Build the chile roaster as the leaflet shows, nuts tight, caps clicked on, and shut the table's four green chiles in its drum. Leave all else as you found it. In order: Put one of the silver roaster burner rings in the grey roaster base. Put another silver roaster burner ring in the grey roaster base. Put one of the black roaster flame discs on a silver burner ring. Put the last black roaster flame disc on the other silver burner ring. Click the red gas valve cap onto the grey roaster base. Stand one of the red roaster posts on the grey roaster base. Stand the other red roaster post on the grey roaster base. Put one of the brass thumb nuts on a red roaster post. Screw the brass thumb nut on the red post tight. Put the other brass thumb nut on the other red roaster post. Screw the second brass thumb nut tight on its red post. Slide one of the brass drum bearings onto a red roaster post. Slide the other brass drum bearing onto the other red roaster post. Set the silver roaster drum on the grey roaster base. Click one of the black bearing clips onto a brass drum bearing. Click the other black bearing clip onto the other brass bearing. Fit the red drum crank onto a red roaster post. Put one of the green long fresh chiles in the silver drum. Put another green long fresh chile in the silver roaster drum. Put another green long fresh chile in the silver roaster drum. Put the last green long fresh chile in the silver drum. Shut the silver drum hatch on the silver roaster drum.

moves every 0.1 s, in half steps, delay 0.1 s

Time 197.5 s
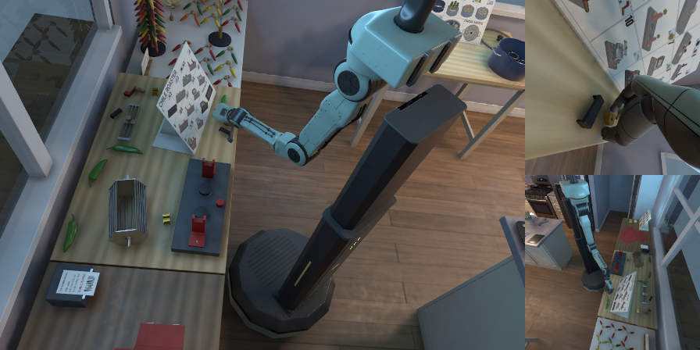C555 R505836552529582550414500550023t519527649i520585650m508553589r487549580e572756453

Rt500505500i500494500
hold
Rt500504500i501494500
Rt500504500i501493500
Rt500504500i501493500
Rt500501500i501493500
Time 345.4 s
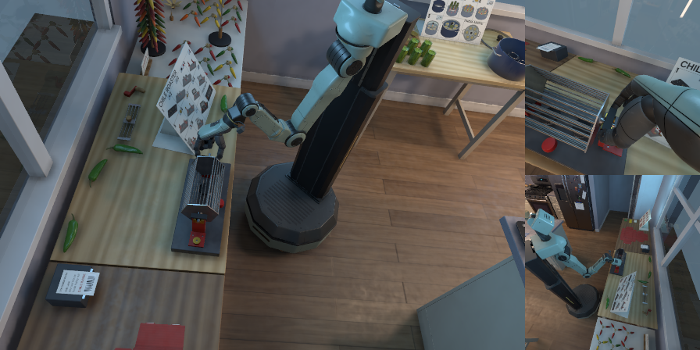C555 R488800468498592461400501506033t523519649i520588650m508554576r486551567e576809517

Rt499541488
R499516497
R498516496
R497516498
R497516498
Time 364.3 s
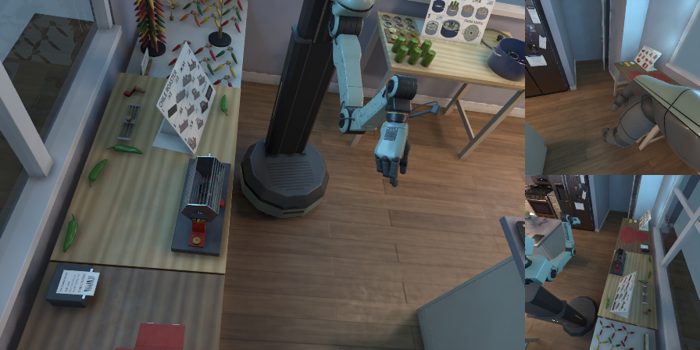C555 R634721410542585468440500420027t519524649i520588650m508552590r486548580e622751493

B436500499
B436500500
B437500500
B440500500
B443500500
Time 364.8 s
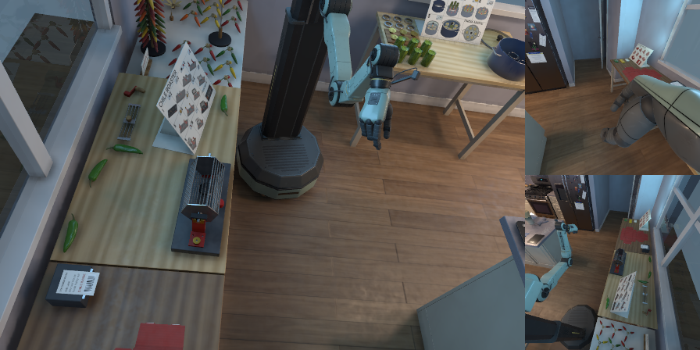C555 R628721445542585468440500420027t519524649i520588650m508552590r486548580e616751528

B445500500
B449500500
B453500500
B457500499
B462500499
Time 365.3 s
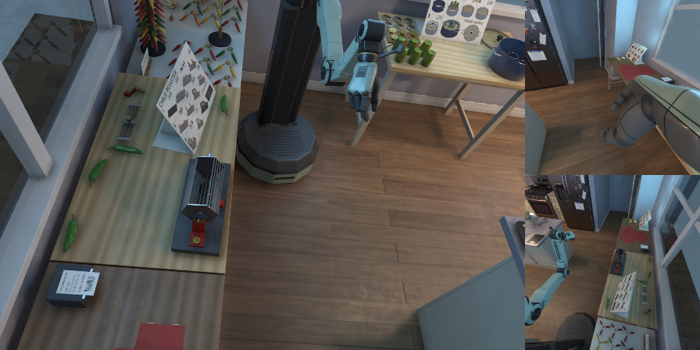C555 R623721474542585468440500420027t519524649i520588650m508552590r486548580e611751557

B468500500
B474500500
B479500500
B485500500
B491500500
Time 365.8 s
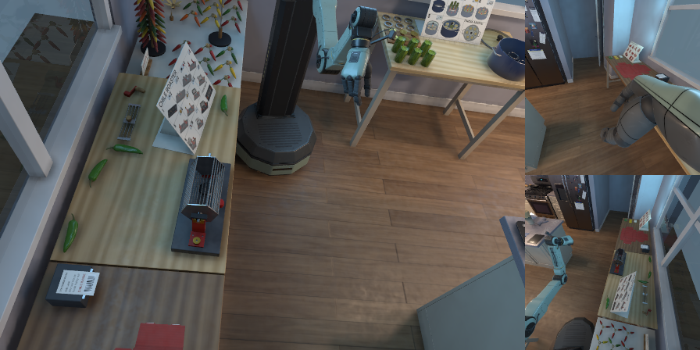C555 R620721490542585468440499420027t519524649i520588650m508552590r486548580e608751573

hold
B500500497
B501500491
B500500485
B500500480
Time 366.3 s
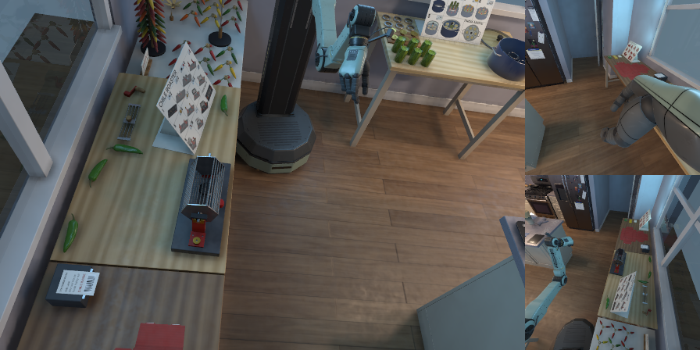C555 R617721492541585467439500421027t519524649i520588650m508552590r486548580e606751575

R496498503 B500500475
B500500469
B500500464
R498500498 B500500460
B500500456
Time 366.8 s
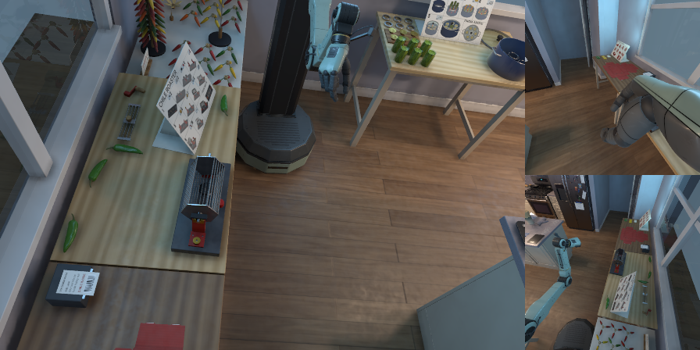C555 R596721491538585463431500428027t519524649i520588650m508552590r486548580e594751575

B500500452
B500500447
B500500444
R498500501 B500500441
B500500439
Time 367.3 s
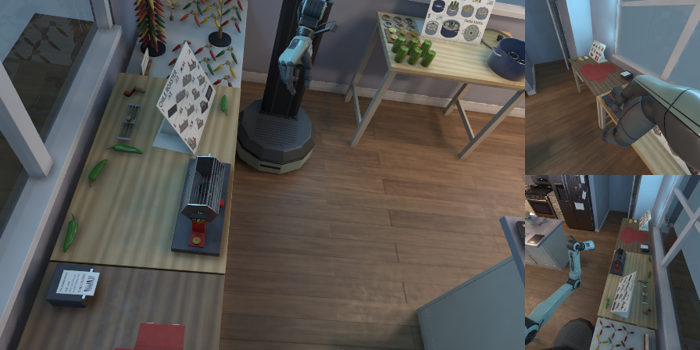C555 R558721494530585457418500442027t519524649i520588650m508552590r486548580e572751577

B500500436
B500500434
B500500432
B500500432
B500500431
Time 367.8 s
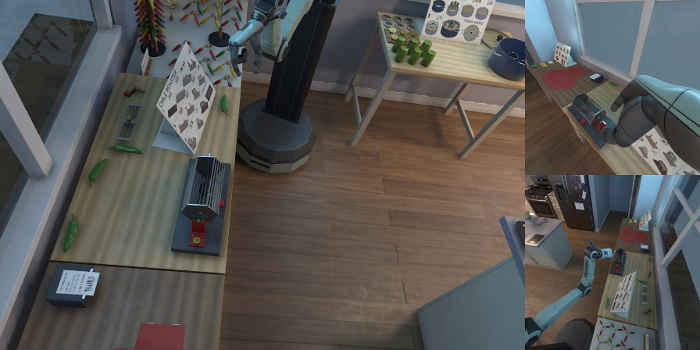C555 R511721509519585451407500464027t519524649i520588650m508552590r486548580e545751586

B500500431
B500500430
B500500431
B500500433
B500500435
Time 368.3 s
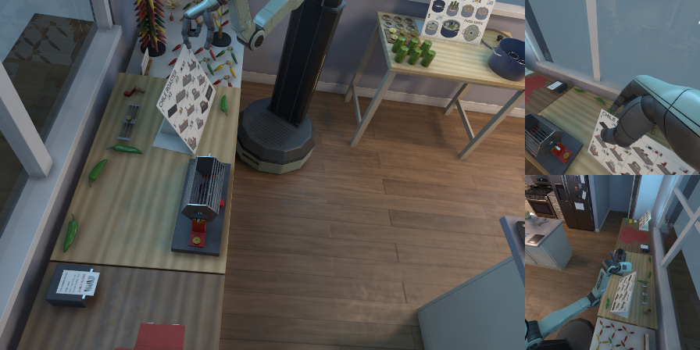C555 R467721538505585448400500490027t519524649i520588650m508552590r486548580e520751603

B500500437
B500500439
B500500442
B500500445
B500500448
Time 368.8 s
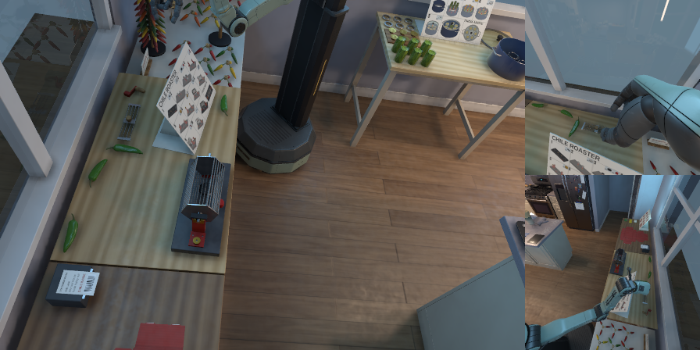C555 R434721572492585448401500514027t519524649i520588650m508552590r486548580e501751623

B500500452
B500500457
B500500461
R502500499 B500500466
B500500471
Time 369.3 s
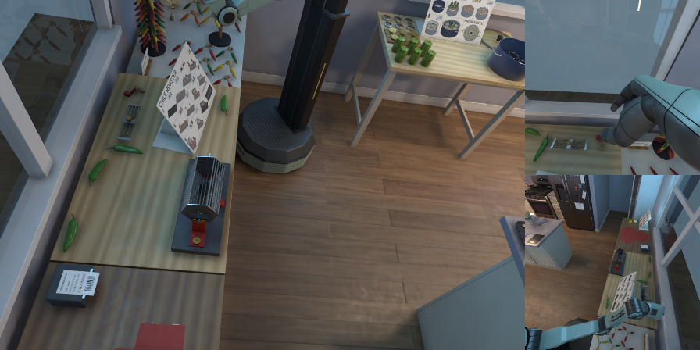C555 R416721603483585450405500531027t519524649i520588650m508552590r486548580e491751641

B500500476
R500500498 B500500481
B500500487
R501500496 B500500493
hold
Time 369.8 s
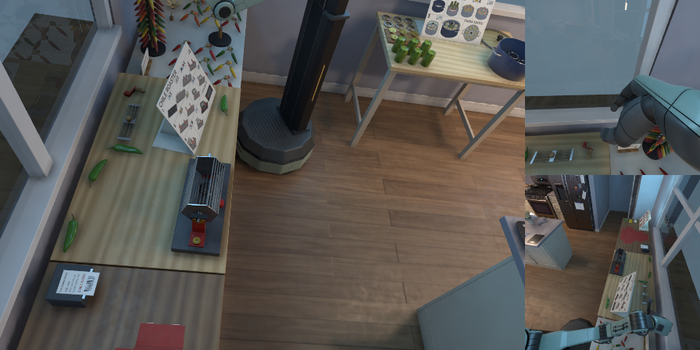C555 R410721618479585452408500539027t519524649i520588650m508552590r486548580e488751650

hold
hold
R500506500
R500518500e500518500
R500534500e500536500
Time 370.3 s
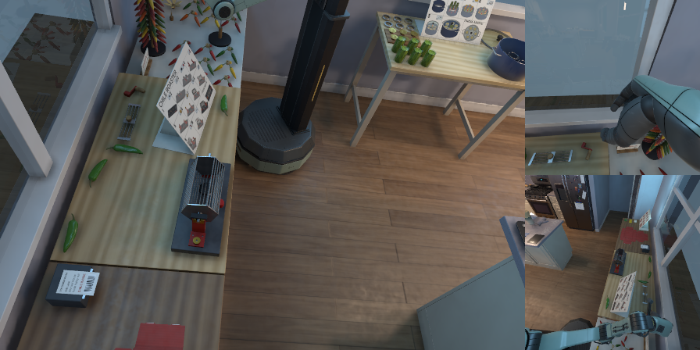C555 R410721619479585452408500540027t519524649i520588650m508552590r486548580e488752650

R500548500e502548502
R500550500e502548502
R500548500e502546502
R500540500e500540500
R500538500e500538500
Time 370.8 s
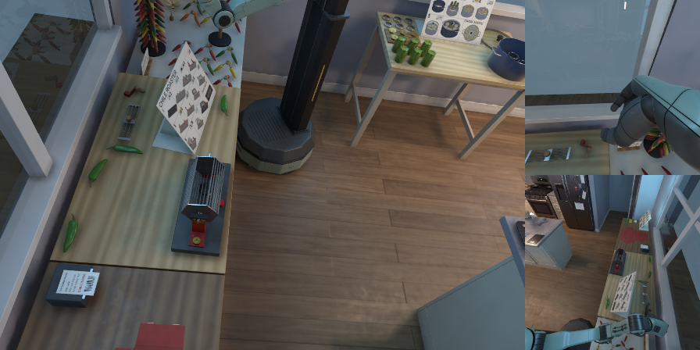C555 R410734618479585452408500540027t519524649i520588650m508552590r486548580e488764650

R500536500e498536500
R500532500e496534500
R500522502e496524500
hold
hold
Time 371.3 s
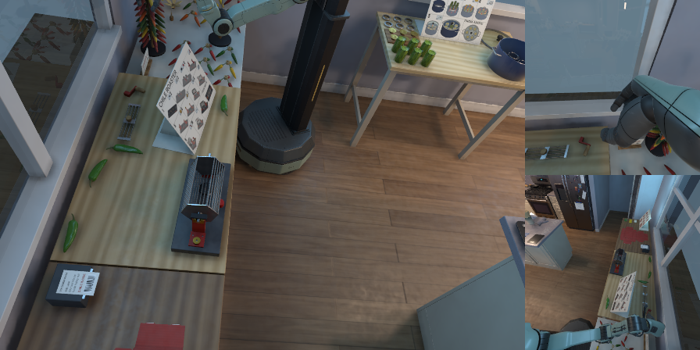C555 R410743618479585452408500540027t519524649i520588650m508552590r486548580e488773650

hold
hold
hold
R493518493
R485538486500498500500
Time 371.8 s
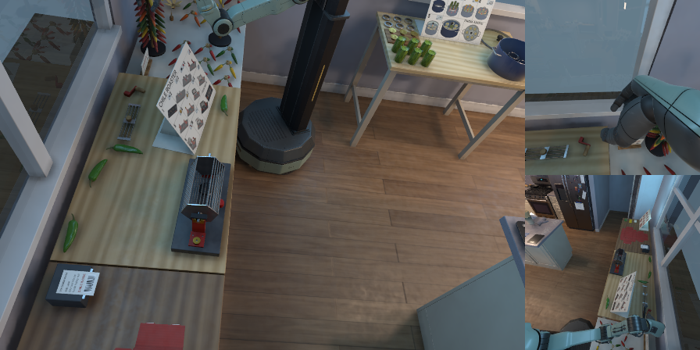C555 R409743618479585452408499540027t519524649i520588650m508552590r486548580e488773650

R474562479498498500500
R467582474498498500500
R463596468498496500500
R464602464498496500500
R464606464498498500500
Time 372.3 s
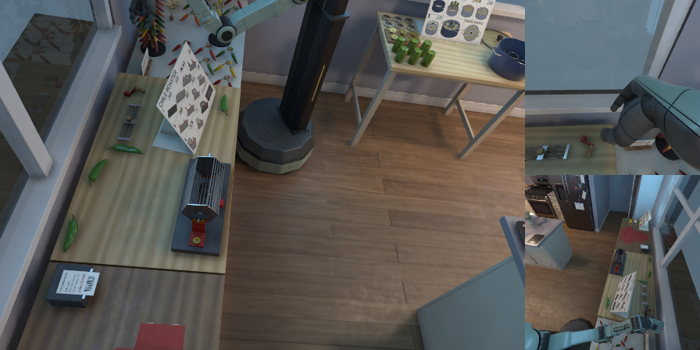C555 R401763612481585450407501537027t519524649i520588650m508552590r486548580e492782651

R466610464498498502500
R468610466498498502500
R467610468496498502500
R471610468
R478612467498500504500
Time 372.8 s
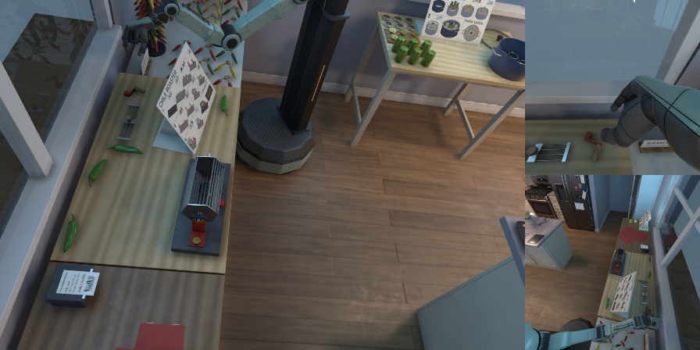C555 R393790603483584449406502535027t519524649i520588650m508552590r486548580e499792651

R482612462498502504500
R487608458498502504500
R490594461498502504500
R492578465498504504500
R491554473498504504500
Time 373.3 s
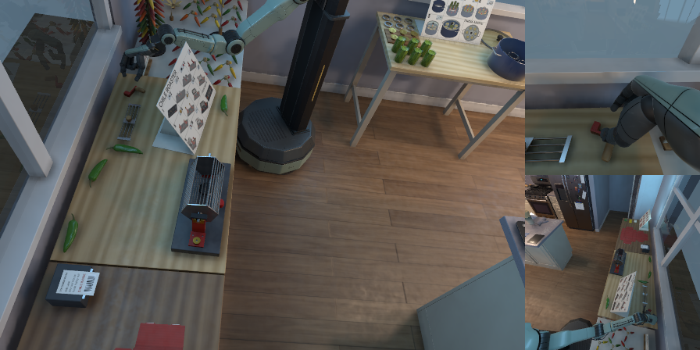C555 R388822592481583447406501535027t519524649i520588650m508552590r486548580e504798649

R492532483
R497514492
R501504494500500502500
hold
hold
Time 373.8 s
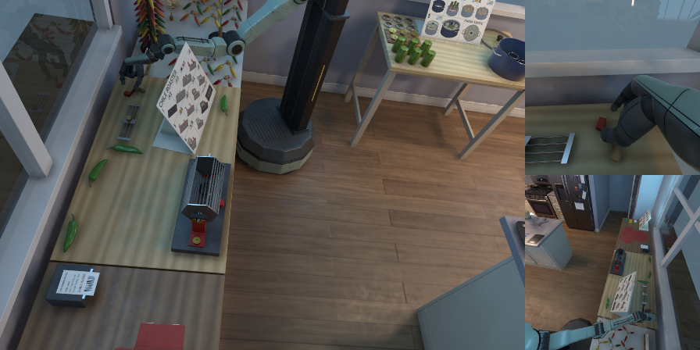C555 R386828588479582447407500536027t519524649i520588650m508552590r486548580e505798647

hold
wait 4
R500500502
R498500504
hold
hold
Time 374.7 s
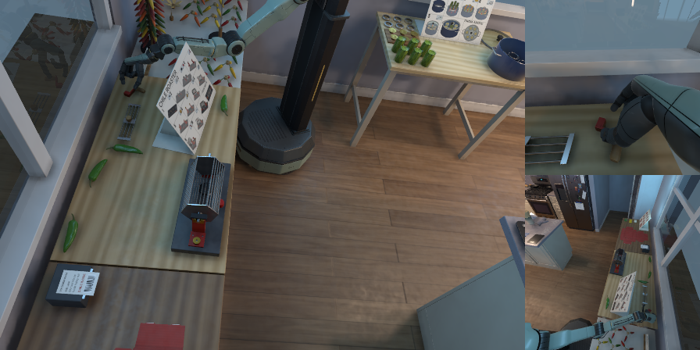C555 R386828589479582447407500536027t519524649i520588650m508552590r486548580e505798647

hold
R497512492
R494524483
R493530477
R492528481498500500500
R494526485
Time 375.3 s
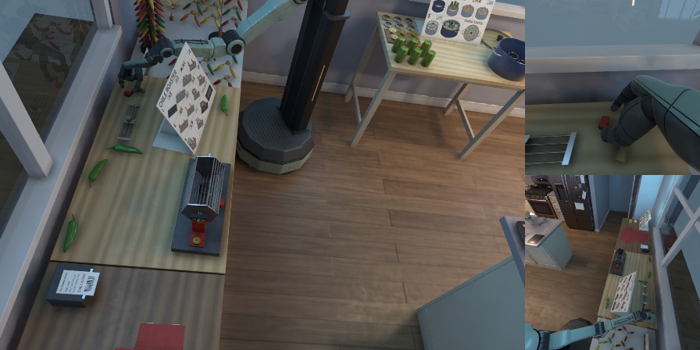C555 R385832585479582447407500536027t519524649i520588650m508552590r486548580e504795646

R495520487500500500500
R497510492
R498504498
R502504498
hold
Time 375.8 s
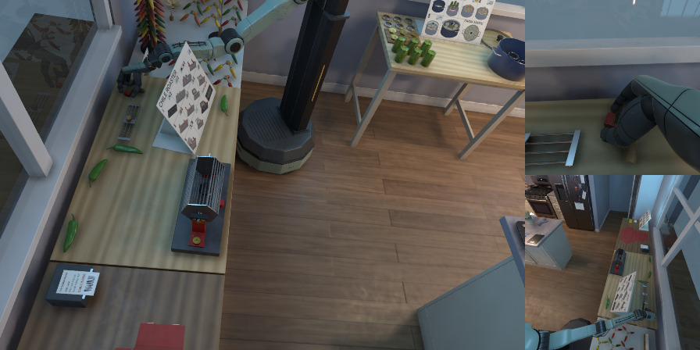C555 R384836583480582446407500536027t520524649i520588650m508552590r486548580e502792644

Rt500502500i500499500
R500504500t500505500i500495500
hold
Ri500495500
Rt499504500i500495500
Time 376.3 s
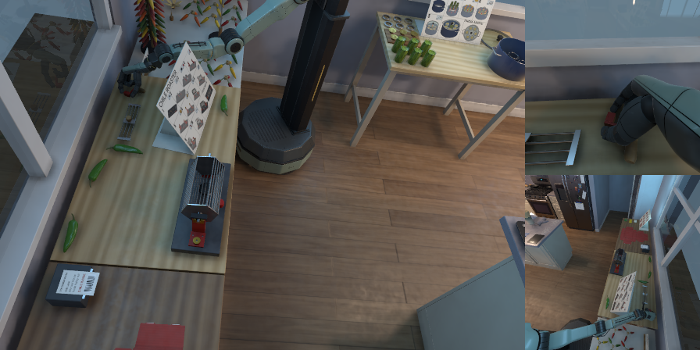C555 R384836582480582446407500536021t521529649i520584650m508552590r486548580e502793644

Ri500495500
Rt499504500i501495500
R500502502t499504500i501495500
Rt499505500i501495500
Rt499500500i500499500
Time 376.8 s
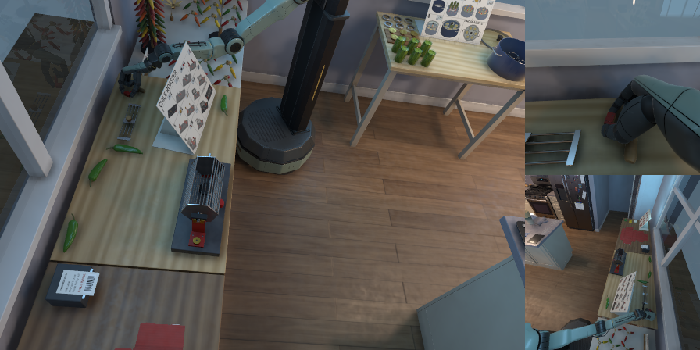C555 R384836582480582446407500536014t521532649i521578650m508552590r486548580e502793644

Rt499504499i500496499m500500499r500500499
Rt499507498i500494498m500499496r500500496
R500500500
R500482500t499508498i501493498m500500496r500500496
R500460500m500500496r500500497
R500444500t500505499i501495499m500500496r500500497
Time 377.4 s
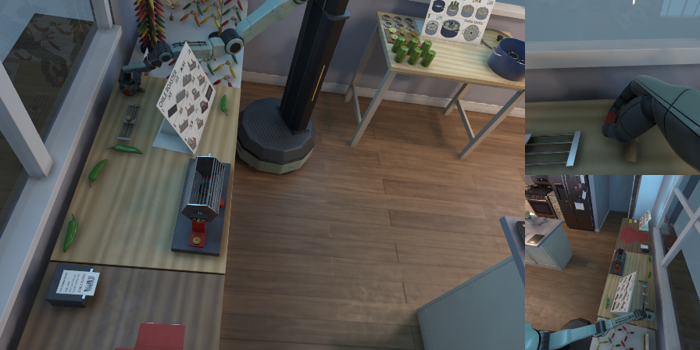C555 R384834583480582446407500536012t520533649i521576650m508552585r487548575e502793644

R500440500t501504499i501496499m500500497r500501497
R500440498m500501498
R500438498i500496499r500501500
R500424496498494498500m500501500
R503404494496488496500
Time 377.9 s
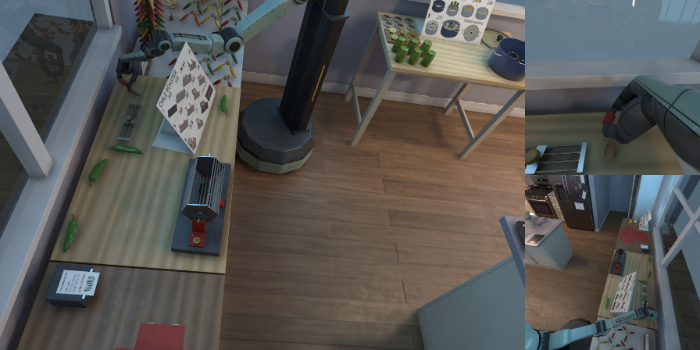C555 R384817582480582446407500536013t520533648i521576650m508553581r486549572e501791643

R509388489497488494500
R516380480499492494500t501505499
R526378467498494496500t502506499i501495499
R535382458498498496500t502507499i501494499m500500499r500500499
R544390449500502496500m500500498r500501498
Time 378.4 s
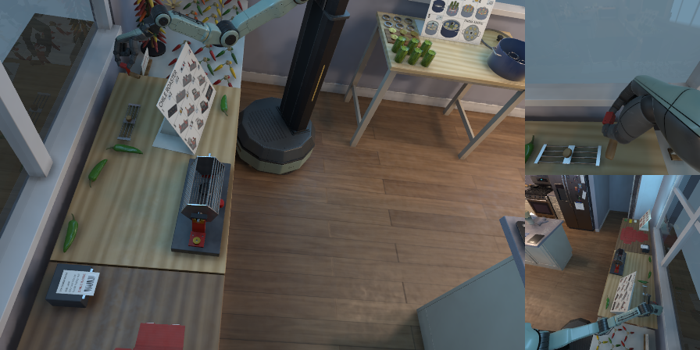C555 R389786576487581443404505528013t520533648i521577650m508553582r486550573e496780640

R551396441502506498500i501493499m500500497
R560406436502508500500r500501498
R566414433502510500500
R577428428502510498500
R585438423502508498500
